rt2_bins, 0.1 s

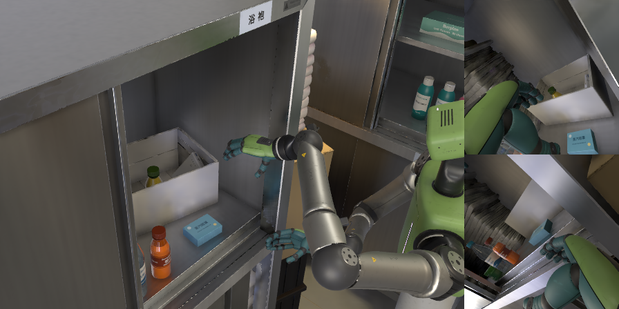R 456 106 1065, 58 81 -3, 81 -58 0, 77, tips 15 1 124, 21 93 125, 4 93 125, -13 93 122, -28 95 107. L 585 77 1331, 40 -9 -91, -89 20 -41, 77, tips 15 -1 124, 21 -93 125, 4 -93 125, -13 -93 122, -28 -95 107. Camera 312 1168 2151, 22 -79 -58, -95 -30 3

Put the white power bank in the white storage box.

1 128 128 128 128 128 128 50 128 128 128 128 128 128 128 128 128 128 128 128 128 128 128 128 128 128 128 128 128 50 128 128 128 128 128 128 128 128 128 128 128 128 128 128 128
